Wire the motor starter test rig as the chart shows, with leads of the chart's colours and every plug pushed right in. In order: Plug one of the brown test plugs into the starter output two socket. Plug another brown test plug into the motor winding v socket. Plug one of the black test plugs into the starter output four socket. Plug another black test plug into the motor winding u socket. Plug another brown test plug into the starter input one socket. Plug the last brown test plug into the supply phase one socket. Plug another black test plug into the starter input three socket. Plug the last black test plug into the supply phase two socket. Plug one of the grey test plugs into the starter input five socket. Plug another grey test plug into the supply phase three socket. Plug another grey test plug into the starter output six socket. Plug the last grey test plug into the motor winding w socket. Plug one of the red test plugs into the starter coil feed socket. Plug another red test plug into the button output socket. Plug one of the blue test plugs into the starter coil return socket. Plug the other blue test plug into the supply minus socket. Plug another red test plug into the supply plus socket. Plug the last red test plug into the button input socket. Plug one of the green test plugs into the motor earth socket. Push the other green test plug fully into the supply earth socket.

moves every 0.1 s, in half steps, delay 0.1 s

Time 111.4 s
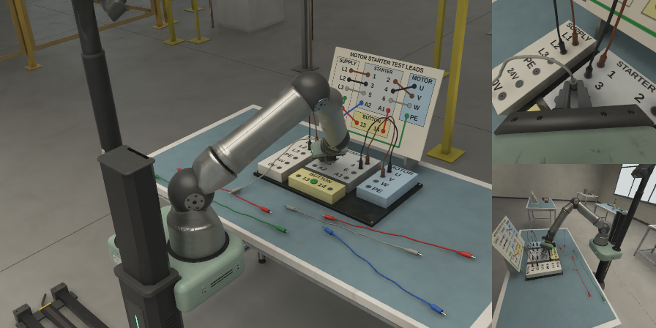C530 R549747684490568573599500514012e530643582

R498522500
hold
hold
R496512499e490494518
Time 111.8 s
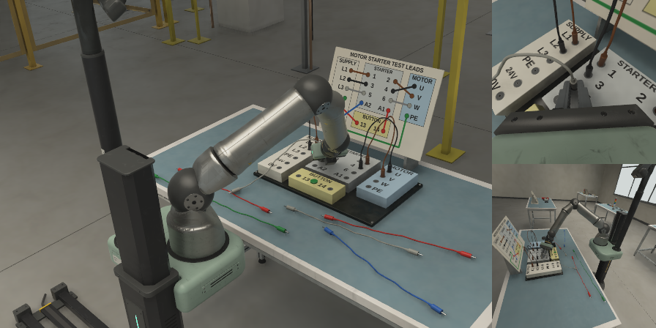C530 R549748684490567574599500514012e532645581

R496506499
R496504499
hold
hold
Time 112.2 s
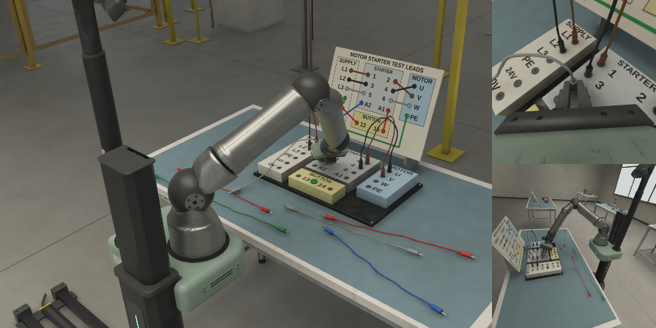C530 R549748684490568573599500514012e530644582

R497504497498500500515
R497504497498500500508
hold
hold
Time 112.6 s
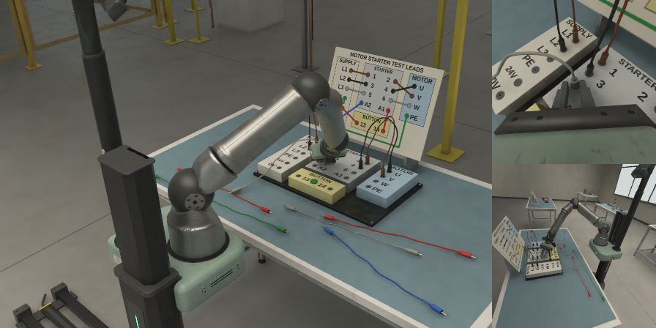C530 R549748683490568572599500513020e530644582

hold
hold
R501494494
R503484484
R504472470498500500500
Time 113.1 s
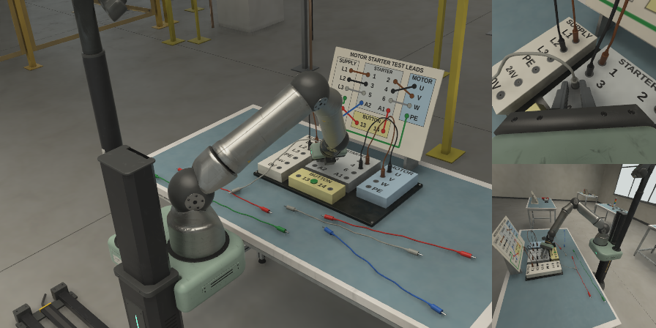C530 R549748683490568572599500514020e530643582

R507462460496504501500
R503454456488510499500
R504452454480516498500
R498450454474522498500
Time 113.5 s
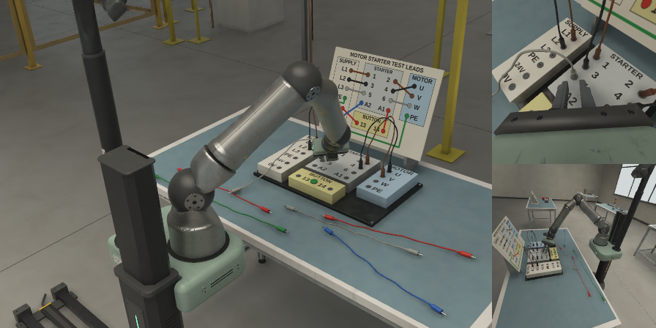C530 R550740675493572569600500510020e523633580

R493450456471524500500
R482452459471524502500
R471456463471524502500
R455464470471524504500
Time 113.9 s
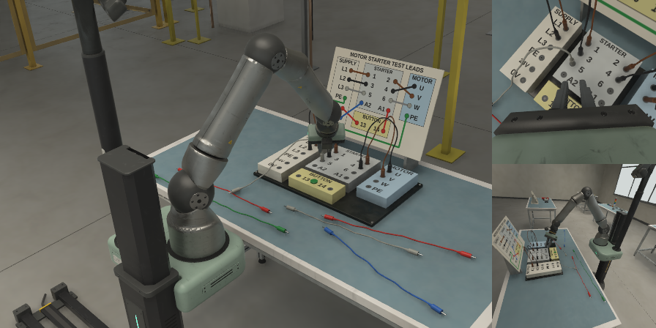C530 R548729665503584554600501493020e501617586

R442474477472524506500
R435484486472524506500
R432490491472526506500
R431496497472526508500
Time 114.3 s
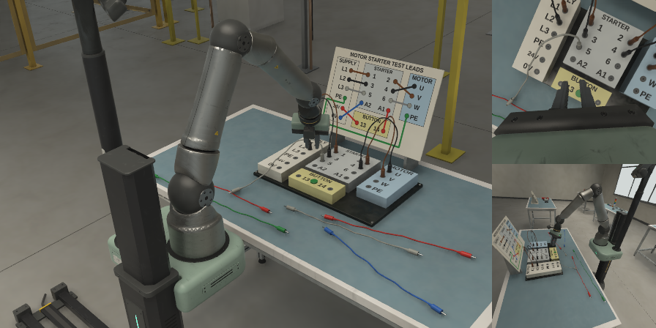C530 R537723660508593535597501475020e482610592

R430502501471524510500
R431506508473524511500
R432508510473524513500
R432510512475524513500
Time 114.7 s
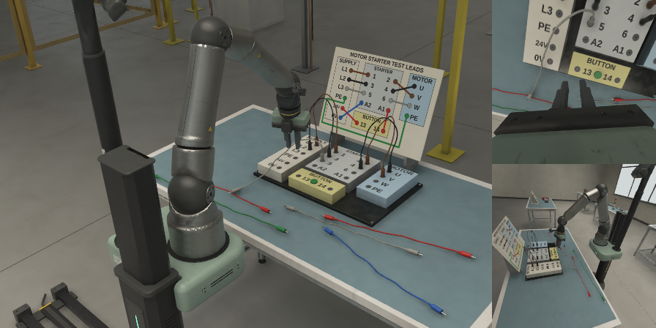C530 R522723660506599514590501456020e471610598

R434514512476524515500
R434514512476524515500
R434516512478524518500
R434518512480524518500
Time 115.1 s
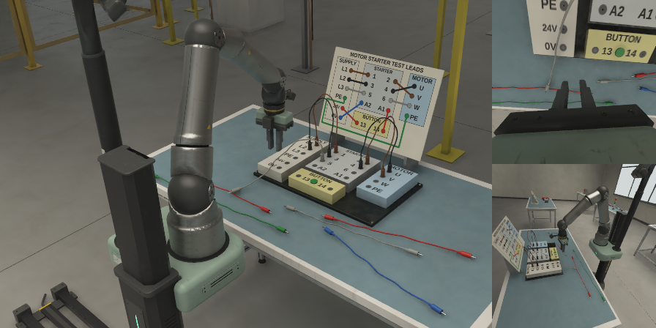C530 R507725662496600495580500440020e467613606

R435518508479524520500e491526541
R435524506479522520500
R440530505481522520500
R450540505483524523500
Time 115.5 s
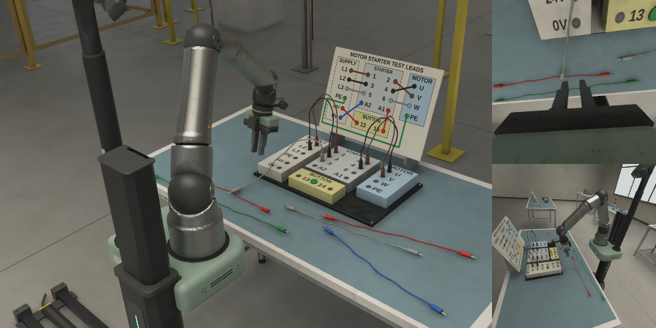C530 R493730665480596481568500427020e465619615

R460546504483524523500
R475546503485524523500
R487540501487522522500
R496530499492516517500
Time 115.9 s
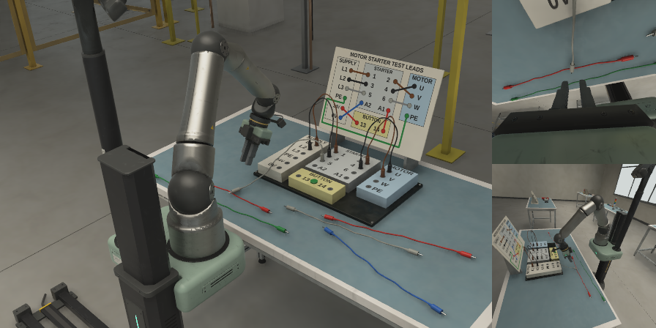C530 R484739665460588475554500416020e469627624

R498518500496510509500
hold
R500502500500502502500
hold
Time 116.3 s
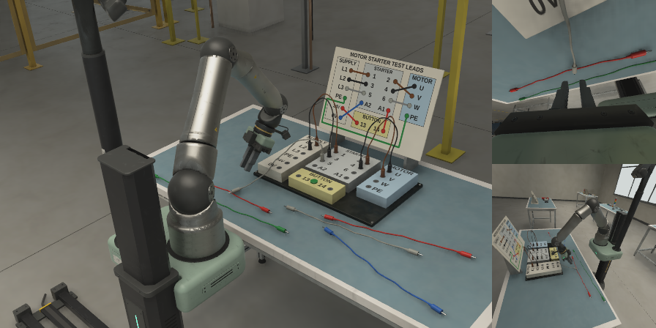C530 R483743665451583475546500411020e473632627

hold
R478520489494504507506
R460542479490508516500
R460560477493506515500
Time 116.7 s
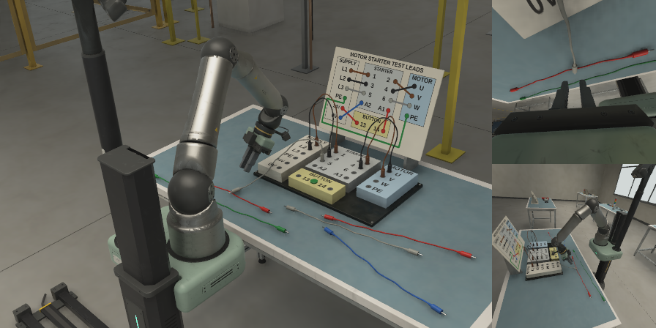C530 R481745664448582474545500411025e474633628

R469566481496504507500
R482552490
R493534496
R498516498500500500500
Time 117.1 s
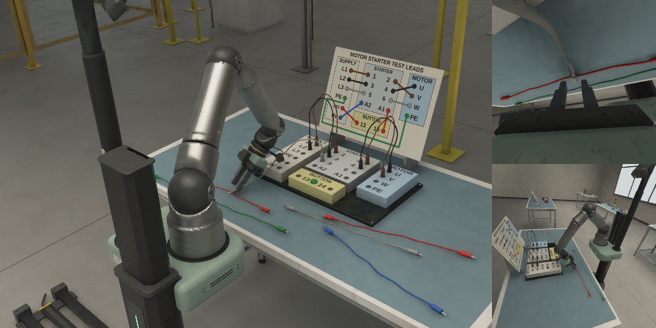C530 R475757661442577473542500409026e477640633

hold
hold
R500500500500500500474
hold
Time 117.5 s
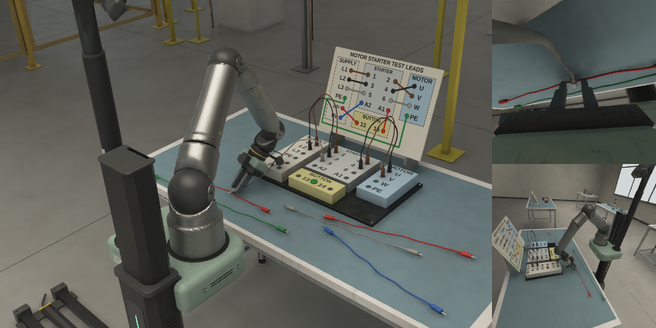C530 R474760660442577473542500409026e477641634

hold
hold
hold
hold
R500488500
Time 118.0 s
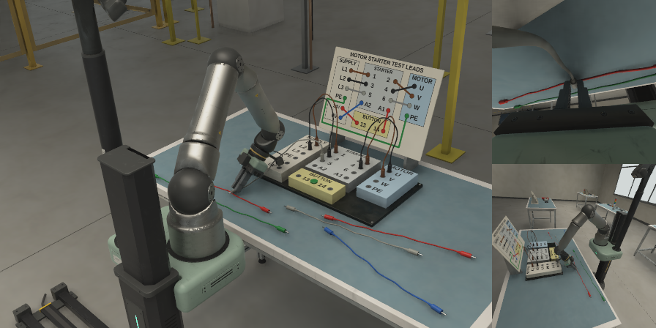C530 R474760660442577473542500409012e477641634

R502472500500500498500
R503450503504502489500
R505432503511504480500
R509420506512506472500e447422443
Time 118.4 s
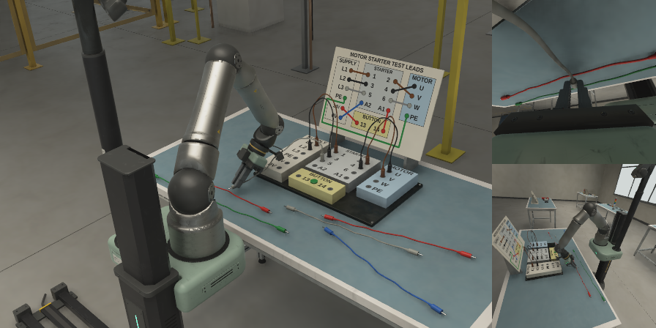C530 R475754661444579474541499409012e475636630

R517418514513506468500e443428441
R527428524513506468500
R540440533513508468500
R550458542512508466500
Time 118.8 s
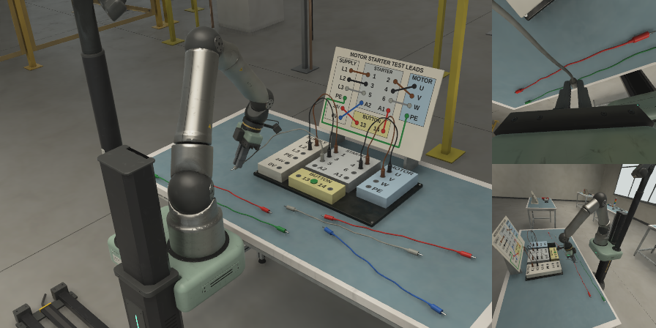C530 R478737664463592485537500407012e464621618

R556474545512506466500
R557486547511506468500
R557490549511506468500
R557492549512508466500
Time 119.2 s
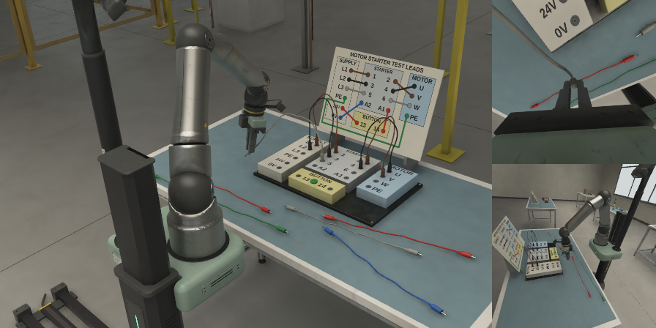C530 R490730673486599495532500405012e459618615

R557492549512508466500
R555492547510506465500
R555494547510506465500
R557496547510506465500
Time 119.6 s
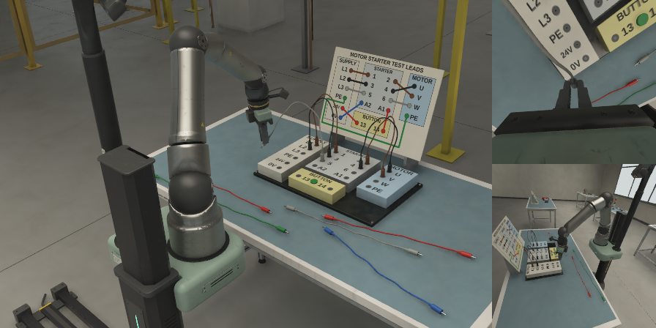C530 R503728684511599503526500404012e454621619

R558498543508506465500
R559504539508506463500e457544540
R562510536508508463500e456552544
R563518528508508465500e459558546
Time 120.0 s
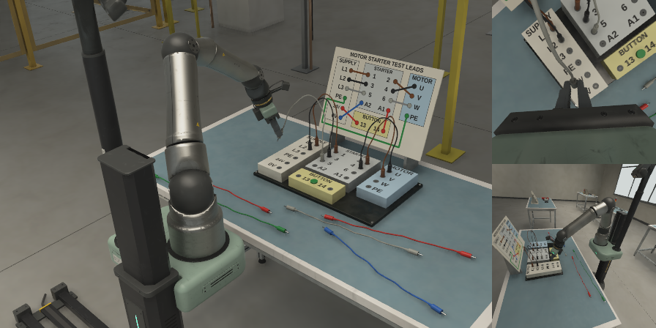C530 R516728693537592508522500402012e447628626

R565524520508506465500
R556532514506506464500
R545538510505506468500
R531540507503504476500
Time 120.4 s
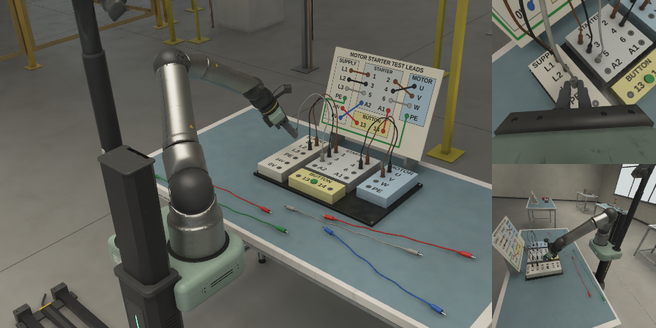C530 R529732698560579510516500401012e438642636

R518538502503502484500
R508528500502502492500
R502518498
R502508498
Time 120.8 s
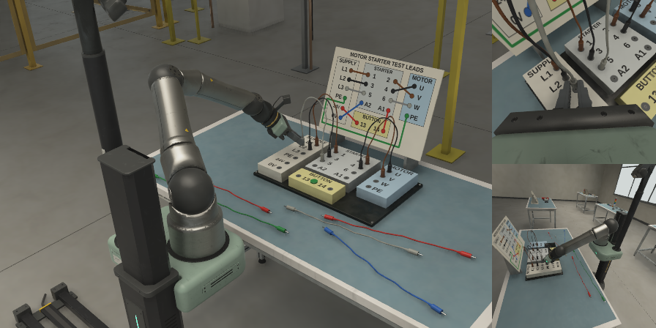C530 R534740699570571510514500401012e433654642

hold
hold
hold
R498508500
R498514500
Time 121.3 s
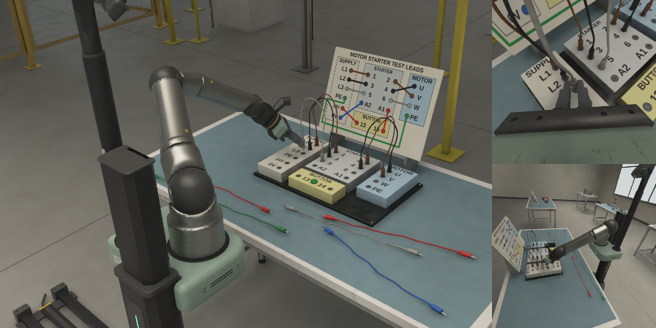C530 R534741699570571510514500401012e433655642

R498514500
R498512498
R500512498
R500512500
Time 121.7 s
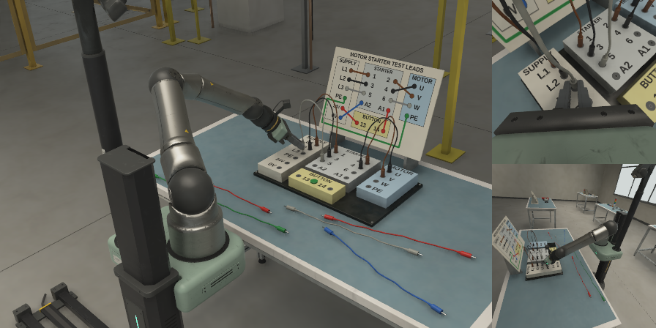C530 R534744699570571510514500401012e433657643

R500514500
R500518500
R500522500
R500522500
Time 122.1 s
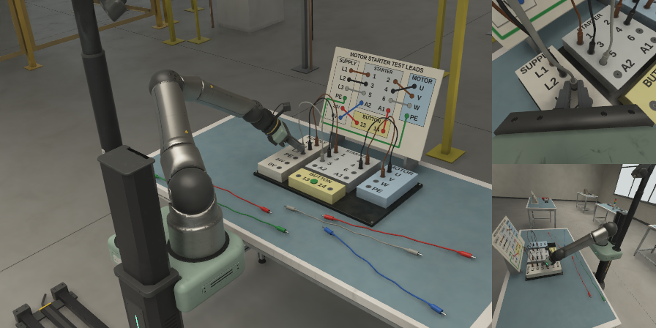C530 R534746699571570510514500401012e432659644

R500524500
R500522500
hold
hold
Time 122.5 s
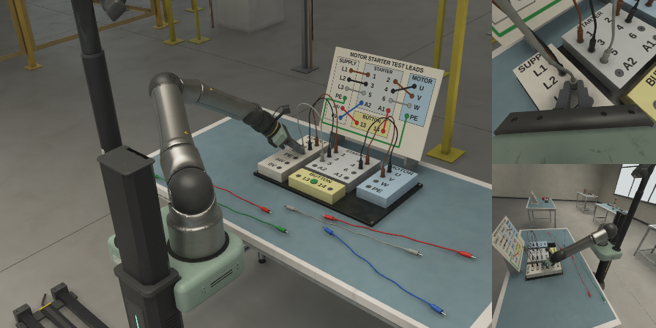C530 R534748699571569510514500401012e432661645

R500510500
R500504500
R500502500
hold
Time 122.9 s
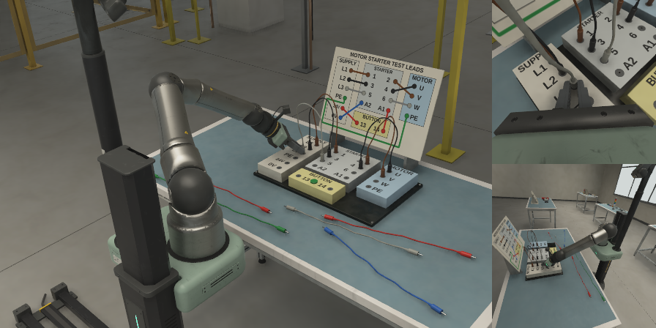C530 R534748699571570510514500401012e432660645

hold
R498502500500500502514
R498502500500500502508
hold
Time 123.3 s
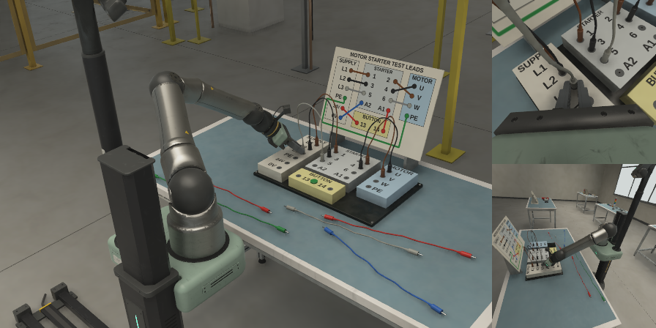C530 R534748699570570510514500401013e432660644

hold
hold
hold
R492490500
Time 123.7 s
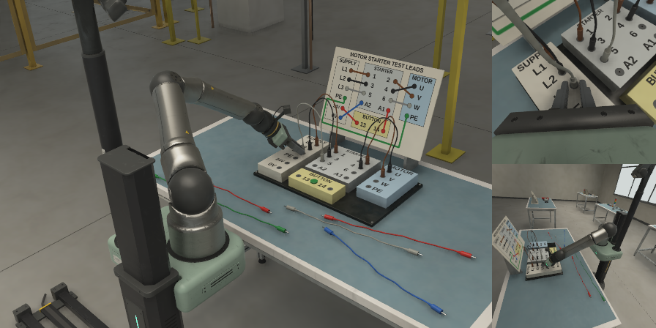C530 R533749699570571509514500401020e433659644

R480478498
R462460494500500502500
R447446491499502504500
R439438489499508514500
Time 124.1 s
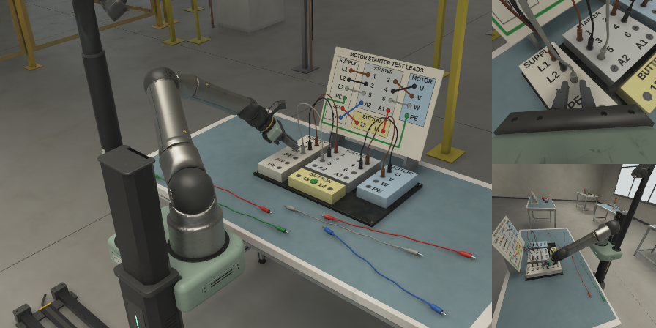C530 R527742698569572509513500401020e429655642

R435436488497516524500
R434442482498518528500
R428450474500520531500
R427468460499520533500
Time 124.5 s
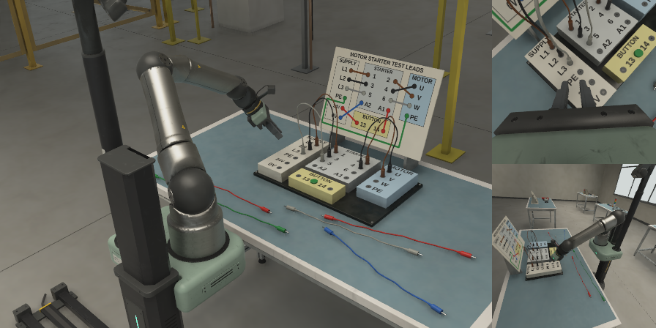C530 R513729695557582502503501400020e428641633

R431484448499520533500
R443498432501520533500
R456506421503520533500
R480510412503520533500
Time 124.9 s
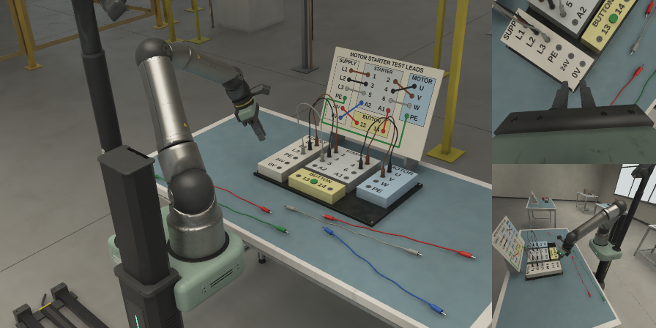C530 R499726682535594496488501401020e431628622

R501512408505520534500
R519510410507520532500
R531508413507520532500
R539508416508520530500
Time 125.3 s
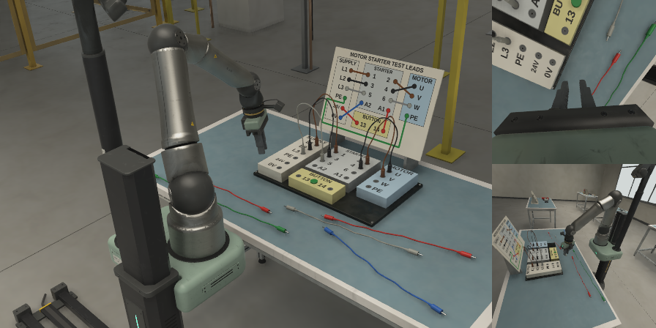C530 R500728663511599498473501404020e442616612

R544508420510518531500
R550508421512518531500e571488476
R554508422512518529500e570496487
R555512426512518529500e575504492
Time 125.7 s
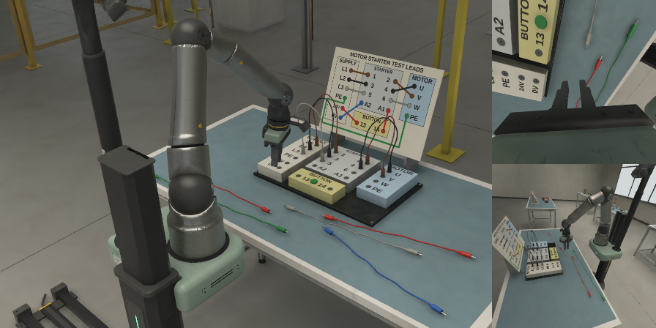C530 R510730645488599506460501408020e459612605

R555518428514518530500e580514499
R555528434516520528500
R550536441516518528500
R536544457517516526500
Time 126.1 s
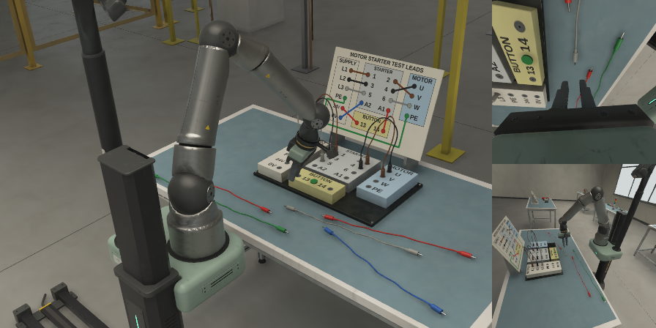C530 R522735630469593520447501415020e476614604

R524546473515516524500
R511534486511514517500
R505522495508508510500
R500510500
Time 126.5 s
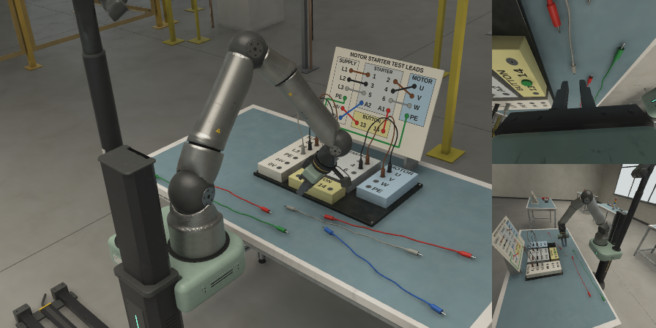C530 R527743624458584533438500421020e493623606

R500504500
R498500500500500500500
hold
R500502502502502502506
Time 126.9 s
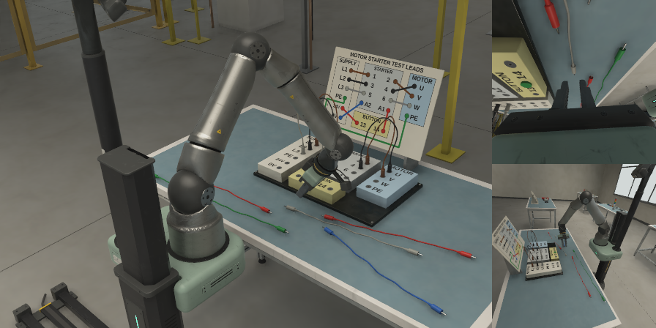C530 R526744624457583534438500422020e495624607

R487512512505500507500
R475526519510500512500
R468544526514500519500
R465556527516498520500
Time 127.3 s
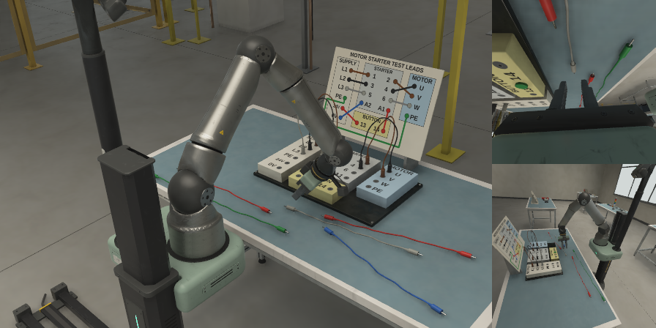C530 R523748627451578539438500422026e498627608

R475556521512500513500
R485548511505500507500e526542522
R493534505
R498520502
